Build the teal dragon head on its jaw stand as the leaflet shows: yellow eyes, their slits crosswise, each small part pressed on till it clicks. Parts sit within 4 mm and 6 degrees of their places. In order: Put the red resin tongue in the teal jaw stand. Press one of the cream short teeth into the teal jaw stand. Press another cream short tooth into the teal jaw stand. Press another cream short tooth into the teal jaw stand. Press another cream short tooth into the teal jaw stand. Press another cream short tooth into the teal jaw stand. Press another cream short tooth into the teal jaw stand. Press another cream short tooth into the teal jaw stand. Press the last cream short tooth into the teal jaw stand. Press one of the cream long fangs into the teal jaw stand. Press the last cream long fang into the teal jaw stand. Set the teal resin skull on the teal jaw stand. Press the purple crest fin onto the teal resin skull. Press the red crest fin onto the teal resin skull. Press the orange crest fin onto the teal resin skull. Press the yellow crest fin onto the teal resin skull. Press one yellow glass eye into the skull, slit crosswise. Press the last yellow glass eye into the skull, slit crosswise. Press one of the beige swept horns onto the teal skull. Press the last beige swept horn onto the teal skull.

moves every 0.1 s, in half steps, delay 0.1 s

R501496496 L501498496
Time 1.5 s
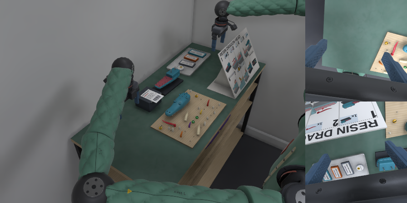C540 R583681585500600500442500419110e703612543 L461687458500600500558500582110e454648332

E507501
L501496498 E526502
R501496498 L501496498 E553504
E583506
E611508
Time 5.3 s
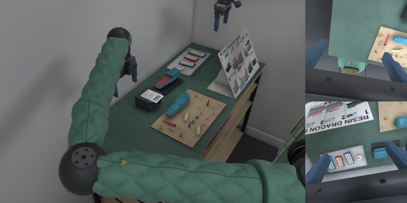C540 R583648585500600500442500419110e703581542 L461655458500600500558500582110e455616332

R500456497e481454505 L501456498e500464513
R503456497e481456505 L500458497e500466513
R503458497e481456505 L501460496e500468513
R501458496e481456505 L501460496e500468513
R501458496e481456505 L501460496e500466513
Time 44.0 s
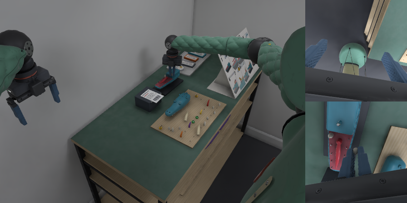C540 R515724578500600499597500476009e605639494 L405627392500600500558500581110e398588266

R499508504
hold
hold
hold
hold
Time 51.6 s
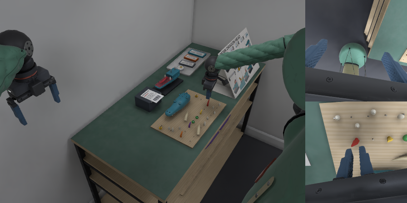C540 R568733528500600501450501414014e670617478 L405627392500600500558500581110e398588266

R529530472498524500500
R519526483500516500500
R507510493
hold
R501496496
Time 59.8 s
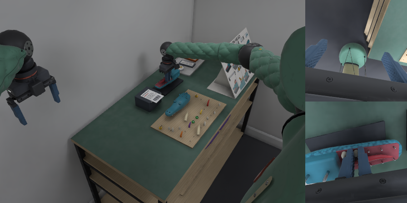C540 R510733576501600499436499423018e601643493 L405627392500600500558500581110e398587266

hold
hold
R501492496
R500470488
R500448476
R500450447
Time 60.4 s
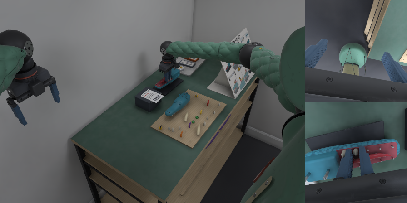C540 R510729574500600499436500423014e605641493 L405627392500600500558500581110e398588266

R501460417
R500472399
R498482396500500500500e528492500
R496490398
R496494398
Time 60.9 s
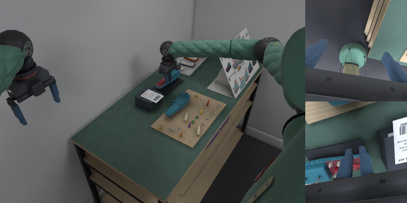C540 R509721551501600500436501423014e621636493 L405627392500600500558500581110e398588266

R496500396
R496502394
R500506397
R498510394e502506498
R496516394
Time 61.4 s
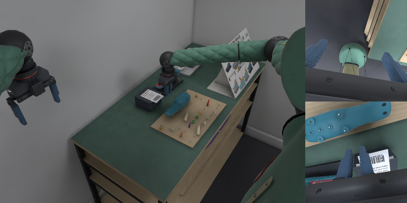C540 R508722523500600500436501423014e628636492 L405627392500600500558500581110e398588266

R498520396
R499526401
R499528405
R498538407
R497544418
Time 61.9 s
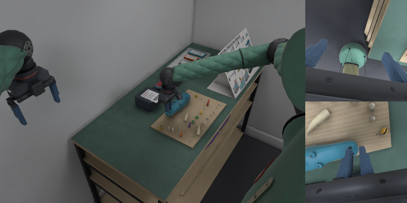C540 R507730496501600500436500423014e629640491 L405627392500600500558500581110e398588266

R497544443
R499536465e478520499
R503520482e482508501
Re488508500
hold
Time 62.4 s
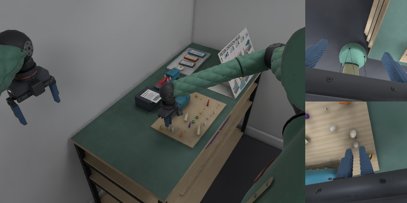C540 R507740485501600500436500423014e627643490 L405627392500600500558500581110e398588266

hold
R500510498502500500505
R500524498
R501524496
R501518496
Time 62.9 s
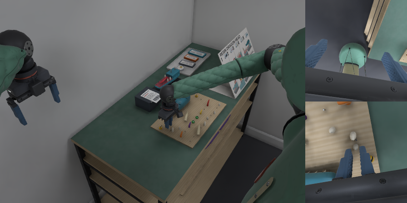C540 R507743485501600500436501423019e626646490 L405627392500600500558500581110e398588266

R500508498
hold
hold
R501498496500500500481
hold
hold
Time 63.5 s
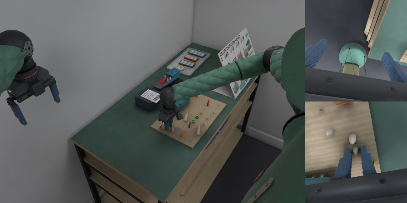C540 R507746485500600500436500423019e626646490 L405627392500600500558500581110e398588266

R502496498
R502492500
R501470506
R499448516
R497434542
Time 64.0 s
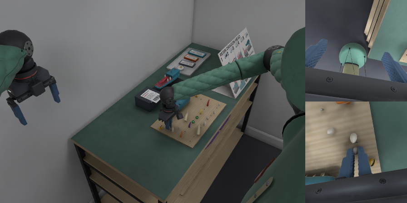C540 R507743486500600500436500423009e627645490 L405627392500600500558500581110e398588266

R495430570
R495440586e487478508
R493452594e476484508
R495460598e475492506
R494466602e471498506
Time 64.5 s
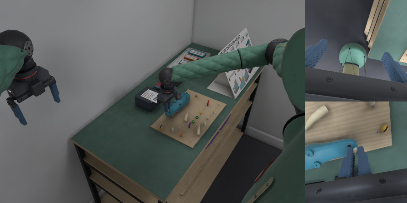C540 R506727508501600500436500423009e627638492 L405627392500600500558500581110e398588266

R494470602e463502506
R494478602e457506505
R494480602e448506506
R494484604
R494490604
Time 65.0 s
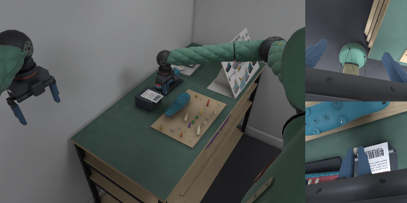C540 R504721535500600499436500423009e621637493 L405627392500600500558500581110e398588266

R496492605
R496496605
R494502602
R494508602
R495514594e386516492
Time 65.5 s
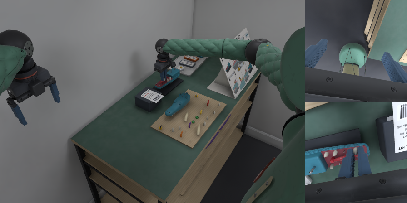C540 R503721565500600499436499423009e606639494 L405627392500600500558500581110e398588266

R497520572
R497520546
R501512520
hold
R503496496
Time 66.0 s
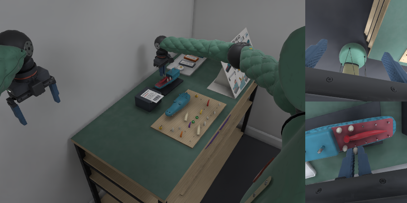C540 R502727582500600500436500423009e589642492 L405627392500600500558500581110e398588266

hold
R499498496
R499508496
R499516496
R501512494
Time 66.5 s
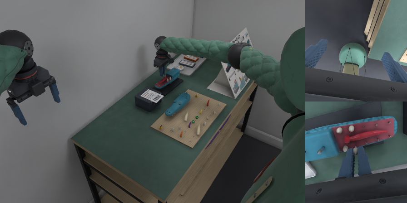C540 R502728582500600500436500423009e588642492 L405627392500600500558500581110e398588266

R503504494
R503502496
R501502496
R501502496
R503504496
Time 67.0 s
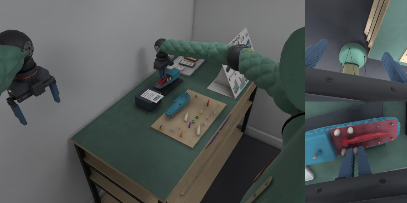C540 R502731582500600500436500423009e587644492 L405627392500600500558500581110e398587266

hold
hold
hold
hold
hold
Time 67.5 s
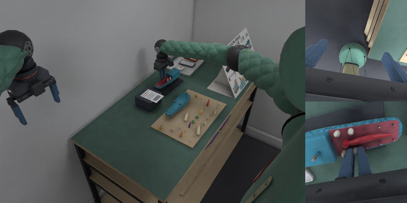C540 R502732582500600500436500423009e587645491 L405627392500600500558500581110e398588266

hold
R501494496
R501492494
hold
hold
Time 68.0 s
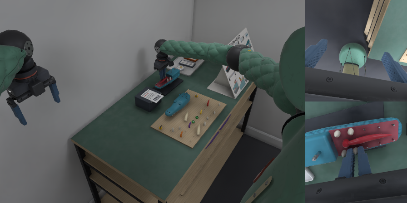C540 R502732582500600500436501423009e588644492 L405627392500600500558500581110e398588266

hold
R501502496
R501510496
R501512494
R501514494
R501516494
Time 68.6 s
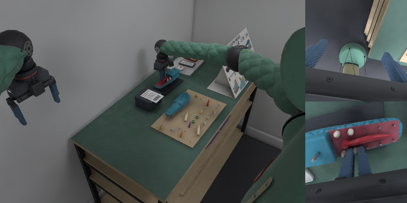C540 R502732582500600501436501423009e587645491 L405627392500600500558500581110e398587266

R501514494
R501508494
R501502494
R501496494
R501492494
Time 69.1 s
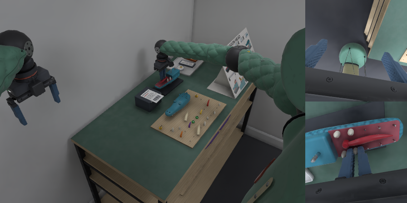C540 R502733582500600500436500423009e586645491 L405627392500600500558500581110e398588266

R501490494
hold
hold
hold
R501490494500500500510
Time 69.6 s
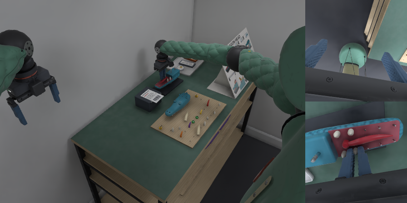C540 R502733582500600500436501423009e588645491 L405627392500600500558500581110e398588266

R501490494500500500505
hold
hold
hold
hold
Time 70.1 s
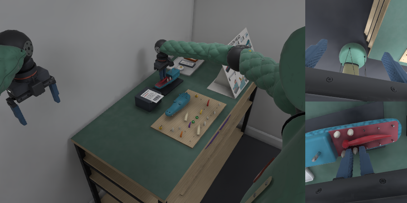C540 R502732582500600501436501423014e588645491 L405627392500600500558500581110e398587266

R501492496
R502470486
R506450473
R514450439e543482509
R520466408e566484506
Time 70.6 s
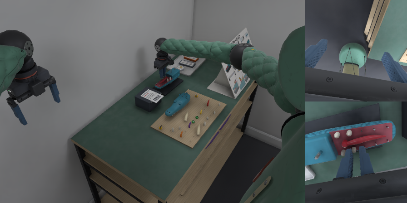C540 R502726578500600501436501423014e598641493 L405627392500600500558500581110e398587266

R523480392
R521492392
R521498392
R521502392
R521504392
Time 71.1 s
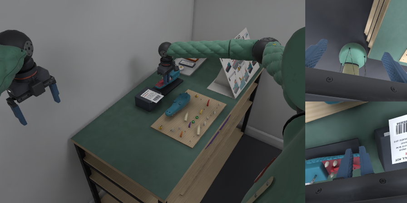C540 R508722549500600501436501423014e621637493 L405627392500600500558500581110e398588266

R524506388e535496495
R523508390
R523512390
R523516392
R521518394
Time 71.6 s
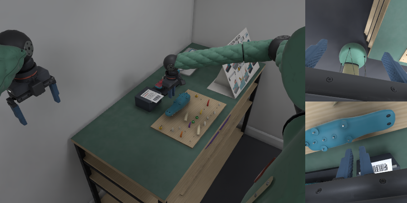C540 R514725523500600501436501423014e632635491 L405627392500600500558500581110e398587266

R522522396
R520526396
R520530400
R518532410e500514498
R515536429e492512501
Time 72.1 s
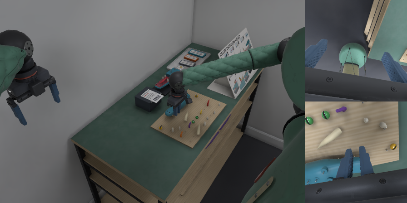C540 R519732495500600501436501423014e639637489 L405627392500600500558500581110e398588266

R508532459e486518500
R505520479498500500500
hold
hold
hold
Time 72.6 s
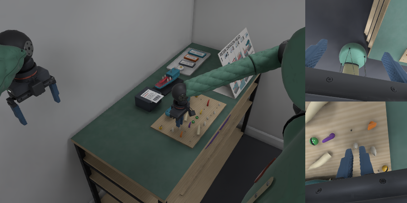C540 R521739484500600500436500423014e640638488 L405627392500600500558500581110e398588266

hold
hold
R500498498
hold
R500498498
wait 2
R500510498500500500505
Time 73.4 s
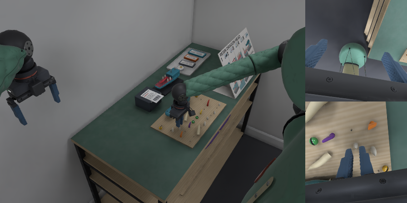C540 R521740485500600500436500423014e639639488 L405627392500600500558500581110e398588266

R502524498
R503526496
R501518496
hold
R500500498
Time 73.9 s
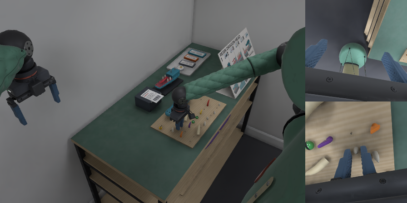C540 R521745485501600500436500423019e638641488 L405627392500600500558500581110e398588266

hold
hold
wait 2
R500496498502500500481
hold
hold
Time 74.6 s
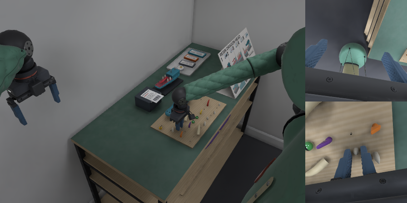C540 R521746485500600500436501423018e638641488 L405627392500600500558500581110e398588266

hold
hold
hold
R500484502
R497462508
R491446529
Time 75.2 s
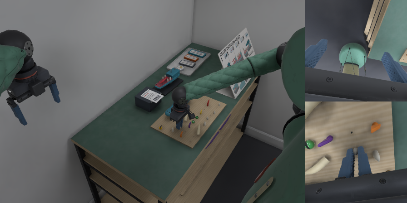C540 R521742486500600501436501423009e639640488 L405627392500600500558500581110e398588266

R487440557
R482444578
R478452590
R476462591500500500500e462500510
R475468593e456500511
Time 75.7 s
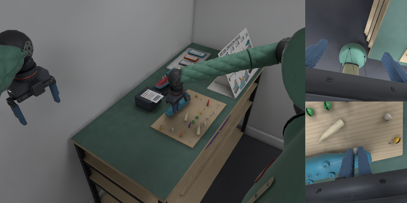C540 R516729507500600500436500423009e636636490 L405627392500600500558500581110e398588266

R475470597e452504511
R475474597
R477478598
R475482597
R477484598
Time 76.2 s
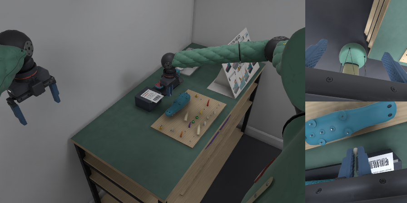C540 R509724535500600499436500423009e625637492 L405627392500600500558500581110e398588266

R475486597
R474490599e412512506
R474496599
R477498596
R478504592
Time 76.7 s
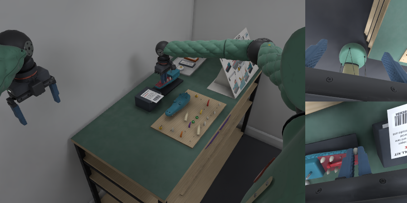C540 R502723563500600499436499423009e606639494 L405627392500600500558500581110e398588266

R480508578
R485516556
R493514529
R501504508
R502498498
